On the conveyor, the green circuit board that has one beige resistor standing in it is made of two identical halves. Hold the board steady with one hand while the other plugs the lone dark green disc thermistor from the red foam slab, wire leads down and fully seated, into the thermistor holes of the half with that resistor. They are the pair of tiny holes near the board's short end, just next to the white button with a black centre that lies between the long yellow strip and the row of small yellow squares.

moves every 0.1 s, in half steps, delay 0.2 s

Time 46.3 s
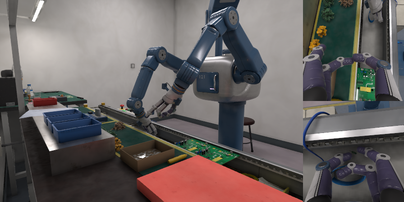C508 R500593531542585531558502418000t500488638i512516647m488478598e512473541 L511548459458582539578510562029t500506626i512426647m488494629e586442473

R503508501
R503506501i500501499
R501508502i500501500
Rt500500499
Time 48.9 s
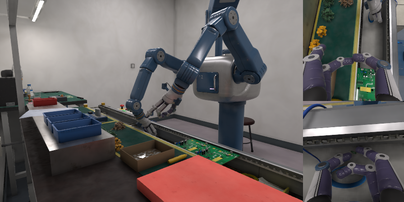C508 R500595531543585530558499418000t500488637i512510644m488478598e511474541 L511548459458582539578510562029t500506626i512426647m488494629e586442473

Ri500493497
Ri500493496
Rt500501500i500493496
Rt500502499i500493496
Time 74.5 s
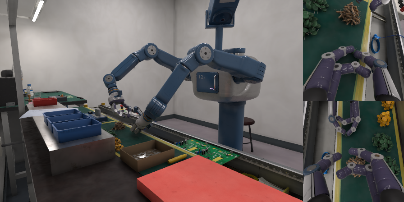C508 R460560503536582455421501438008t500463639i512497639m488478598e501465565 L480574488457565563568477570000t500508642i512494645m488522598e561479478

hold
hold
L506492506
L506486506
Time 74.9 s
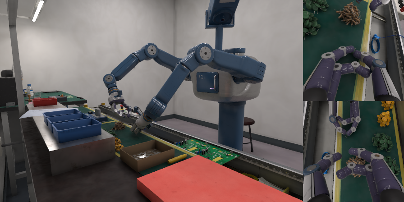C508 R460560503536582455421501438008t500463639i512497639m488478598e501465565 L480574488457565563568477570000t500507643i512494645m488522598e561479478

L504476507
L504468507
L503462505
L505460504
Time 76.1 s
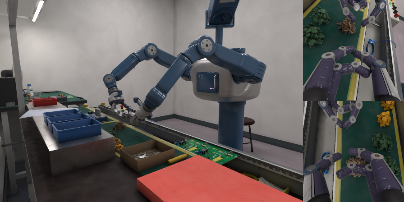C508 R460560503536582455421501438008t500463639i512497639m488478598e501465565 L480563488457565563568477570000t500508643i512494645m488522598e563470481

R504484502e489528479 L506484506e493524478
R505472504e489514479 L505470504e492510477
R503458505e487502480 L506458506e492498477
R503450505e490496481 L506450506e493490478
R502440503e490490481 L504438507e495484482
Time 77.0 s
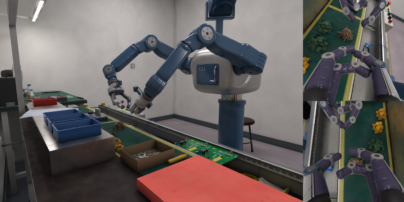C508 R460544503536582455421501438008t500463639i512497639m488478598e502449565 L480547488457565563568477570000t500508643i512494645m488522598e564454482

R502458503e487504477 L504456507e492498477
R504456502e487504477 L504454507e492498477
R505456504e487504477 L504454507e491498475
R505456504e487502477 L506454506e491496475
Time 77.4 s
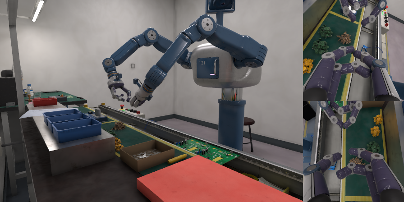C508 R460535503536582455421501438008t500463639i512497639m488478598e502440565 L480539488457565563567477570000t500508643i512494645m488522598e564445482

R502456503e486502478 L506454506e491496475
R502456503e485504477 L503456505e490498473
R502464503e484508475 L504464507e489504472
R503478505e485524477 L506478506
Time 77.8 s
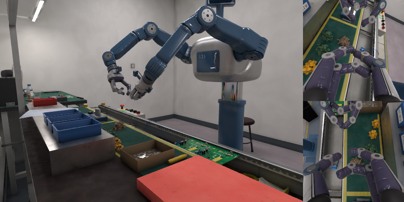C508 R460526503536582455421501438008t500463639i512497639m488478598e502430565 L480529488457565563567477570000t500508643i512494645m488522598e563435482

hold
L504494507
hold
hold
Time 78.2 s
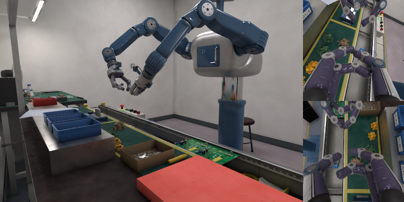C508 R460522504536582455421501438008t500463639i512497639m488478598e502427565 L480526488457565563568477570000t500508643i512494645m488522598e563433481

hold
R515502497499498498500t500496504i500530508m500521532 L513502498503496493500
R525508491498496497500t500481506i500553509m500572550 L522508490505492485500
R536514486498494494500t500469506i500561508m500583545 L532514484506488477500
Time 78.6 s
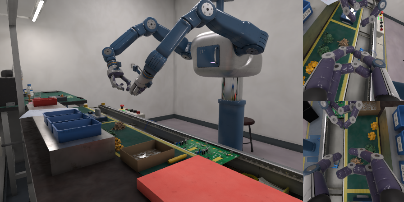C508 R460522503536582455422501438008t500463639i512498639m488479598e502427565 L480526488458565563567476570000t500508643i512494645m488522598e563433481

R544518483497492492500t500471504i500553501m500571522 L541516478506486470500
R550518482497492492500i500532497m500540500 L543518474507484467500
R550518482496492491500t500490499i500516497m500521496 L545518473506482465500
R548518483496492491500i500506498 L543516474504482466500
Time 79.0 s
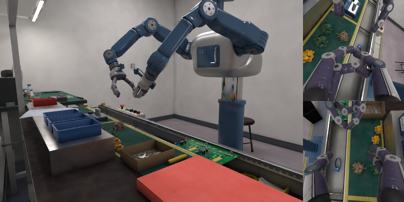C508 R468526500542579456425503434113t500431647i512564649m488559650e503429560 L487530482464570562554462575000t500508643i512494645m488522598e565433477

R551518483498494489500 L546516475504482466500
R551518483498494489500 L546516475502482467500
R552518485496492491500 L546518472502482467500
R551516486496492491500 L546518472502480467500
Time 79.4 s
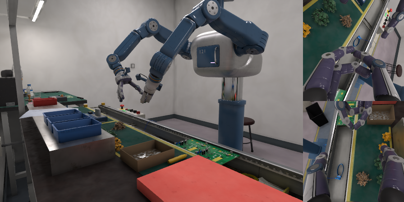C508 R478530495550575458429508430126t500425646i512573647m488574647e504432555 L496534476474576560532448579000t500508643i512494645m488522598e566433472

R551516486496494491500 L546516472500480467500
R553518487496494491500 L546516472498480468500
R554518488496494491500 L546516472498480468500
R553516489496494491500 L548516471498480468500
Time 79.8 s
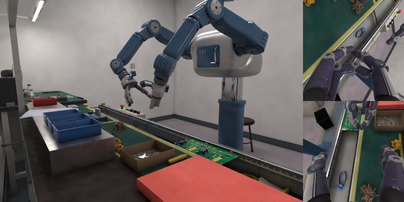C508 R489535491558571459434511426126t500425646i512574647m488574647e506434550 L505539468484580557506443582000t500508643i512494645m488522598e568434467

R553516489496494491500 L548514471496478469500
R553516489496496491500 L548512471494478468500
R554514488495496489500 L550512470494478468500
R554514491495494489500 L550514470494478468500
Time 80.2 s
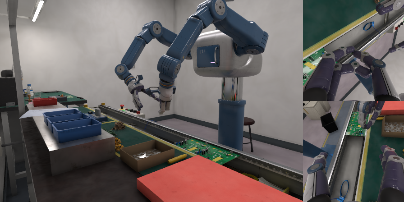C508 R499539488564566460438513423126t500425646i512574647m488574647e508437545 L515543461495584554479446582000t500508643i512494645m488522598e570434463

R555516493496494491500 L550514470492478469500
R555516493496496491500 L550512470490478471500
R555514493497496488500 L551512469490478471500
R556512494497496488500 L551512469490478471500
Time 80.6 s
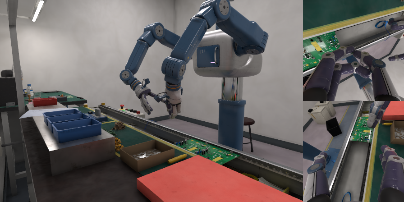C508 R510542486570560461442516420126t500425646i512574647m488574647e511441540 L525546454506587550455458579000t500508643i512494645m488522598e572435459

R557512496496496491500 L550510467487476470500
R557514496496498491500 L550510467486476471500
R556514494496498491500 L551510469487478473500
R555512497496498491500 L551508469487478473500
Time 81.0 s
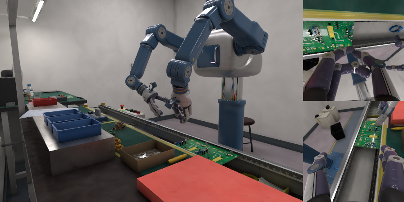C508 R522546484576553462446518418126t500425646i512574647m488574647e514444535 L536549446516588545434476571000t500508643i512494645m488522598e575437454

R557512499496498491500 L553508468484478472500
R557512499495498489500 L553508468482478473500
R557510499495498489500 L552508466481476474500
R558510500496498491500 L550506467481476474500
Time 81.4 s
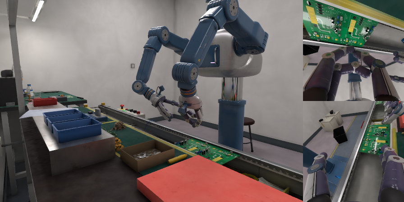C508 R533549483580547462449520417126t500425646i512574647m488574647e518448531 L546552438527588539420498560000t500508643i512494645m488522598e577438450

R558510500496498491500 L552506466481478474500
R556514502497498492500 L554506465479478475500
R550518500497500492500 L552506466479478478500
R543530496 L551514469480480480500
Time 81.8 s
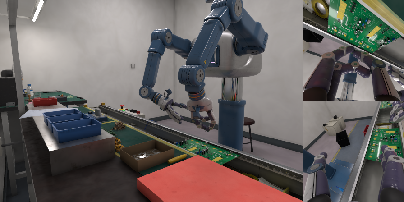C508 R545552483583540462451522415126t500425646i512574647m488574647e522452526 L557554430537587533413520544000t500508643i512494644m488522598e580439447

R532540491499500498500 L550524470482482480500
R525540491 L542546473
R522532493 L532560479495498496500
R521526496 L529560486
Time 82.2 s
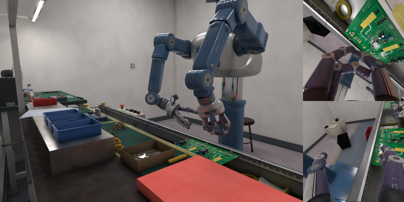C508 R552559481585538462452522415126t500425646i512574647m488574647e524460524 L567558423544585528411537527000t500508643i512494644m488522598e582445442

R518518498 L523542492
L515520497
R506498501
L504498502
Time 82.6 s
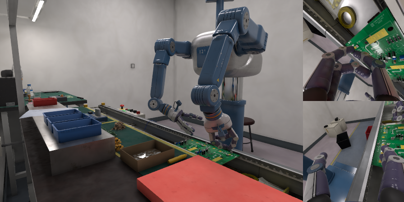C508 R555565480585538462452522415126t500425646i512574647m488574647e525464524 L572569420545585527412538527000t500508643i512494644m488522598e583453440

hold
R504498502
R504504499 L503502501
R503510498 L500506500500498500500
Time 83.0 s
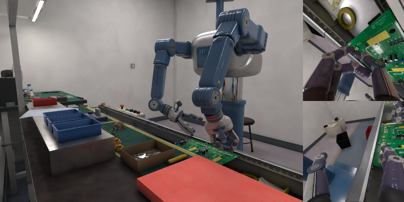C508 R555565480584538462452522415126t500425646i512574647m488574647e525464524 L572570420545585527412538527000t500508643i512494644m488522598e583453440

R502514499499500498500 L500508500500496500500
R502512499 L500506500498496501500
R503506501
R506500501500500500500 L504498502
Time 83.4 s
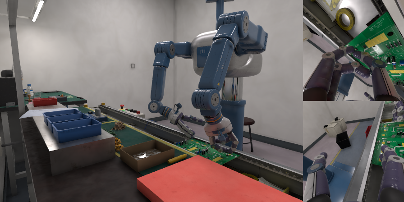C508 R555568479585537462452522415126t500425646i512574647m488574647e524468524 L571572419544585527411538526000t500508643i512494644m488522598e582455440

R506496501
hold
hold
R504496502
hold
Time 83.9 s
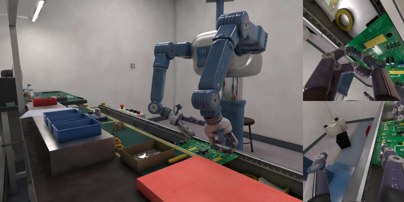C508 R555568479585537462452522415126t500425646i512574647m488574647e524469524 L570572419544585527411538525000t500508643i512494644m488522598e582455440

hold
R504498502
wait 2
R506498501
R506500501
hold
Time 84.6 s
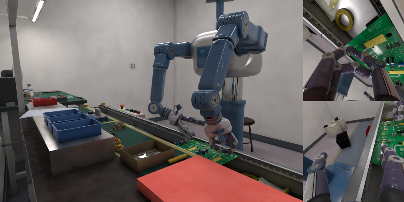C508 R555569479585537462452522415126t500425646i512574647m488574647e524469524 L570572419544585527411538525000t500508643i512494644m488522598e582455440

R504498502
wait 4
R504498502
hold
R506498501
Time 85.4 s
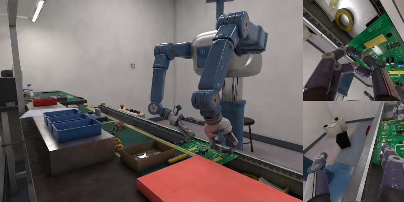C508 R555569479585537462452522415126t500425646i512574647m488574647e524470525 L570572419544585527411538525000t500508643i512494644m488522598e582455440

R506498501
hold
R504498502
R504498502
R504498502
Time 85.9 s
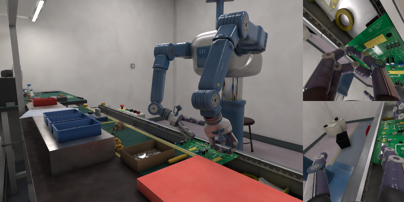C508 R555570479585537462452522415126t500425646i512574647m488574647e524470525 L570572419544585527411538525000t500508643i512494644m488522598e582455440

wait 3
L506502501
R506498501 L507504503
L507504503
L506502501
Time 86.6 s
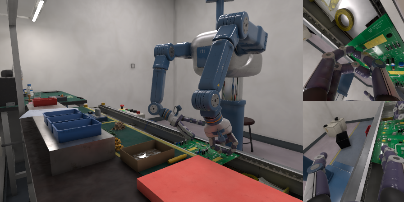C508 R555570479585537462452522415126t500425646i512574647m488574647e524470525 L571573419544585527411538525000t500508643i512494644m488522598e582456440

hold
R504498502
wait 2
L504498502
hold
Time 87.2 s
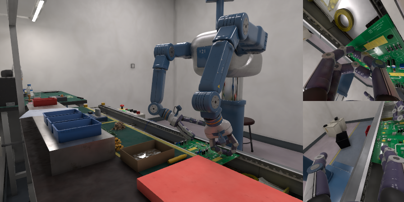C508 R555570479585537462452521415126t500425646i512574647m488574647e523470525 L571573419544585527411538525000t500508643i512494644m488522598e582457440

L504498502
Rm500501500
L504498502
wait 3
R506496501 L506498501
hold
hold
R506498501 L506498501
hold
Rm500501499
hold
hold
R504498502 L504498502
hold
hold
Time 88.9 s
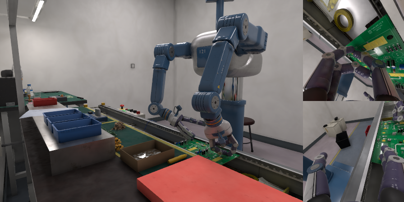C508 R555570479585537462452522415126t500425646i512574647m488574646e524470525 L571574419544585527411538525000t500508643i512494644m488522598e582457440

hold
Rm500501500 L506500501
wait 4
L504496502
L505496504
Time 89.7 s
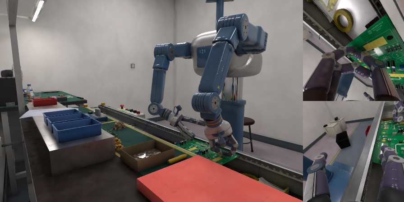C508 R555570480585537462452522415126t500425646i512574647m488574647e523470525 L571574419544586527411538525000t500507643i512494644m488522598e582457440

hold
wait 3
L507498503
hold
hold
